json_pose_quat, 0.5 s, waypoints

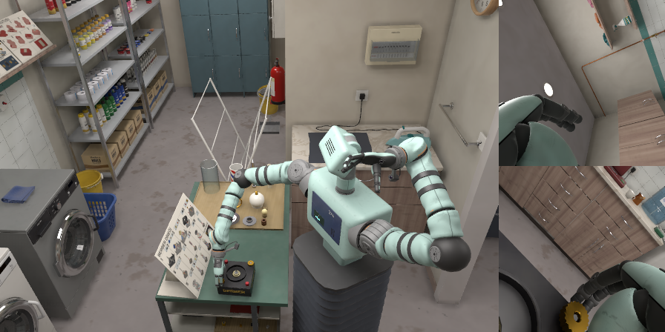R 440 -227 935, 0 -2 -100, 55 84 -2, 31, tips 13 17 105, 20 61 106, 6 61 106. L 156 256 1711, 81 55 -21, -58 69 -44, 81, tips 13 10 103, 18 -89 104, 3 -90 105. Base. Camera 736 892 2340, -32 -76 -57, -91 42 -6
{"right": {"position": [0.440, -0.227, 0.935], "rotation": [0.001, 0.285, 0.958, -0.011], "gripper": 0.031, "thumb": [0.013, 0.017, 0.105], "index": [0.020, 0.061, 0.106], "middle": [0.006, 0.061, 0.106]}, "left": {"position": [0.156, 0.256, 1.711], "rotation": [0.627, -0.394, 0.671, 0.038], "gripper": 0.081, "thumb": [0.013, 0.010, 0.103], "index": [0.018, -0.089, 0.104], "middle": [0.003, -0.090, 0.105]}, "base": [0.000, 0.000, 0.000]}

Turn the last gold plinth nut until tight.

{"right": {"position": [0.440, -0.225, 0.938], "rotation": [0.001, -0.078, 0.997, -0.001], "gripper": 0.032, "thumb": [0.012, 0.017, 0.105], "middle": [0.006, 0.061, 0.105]}, "left": {"position": [0.155, 0.256, 1.711]}}
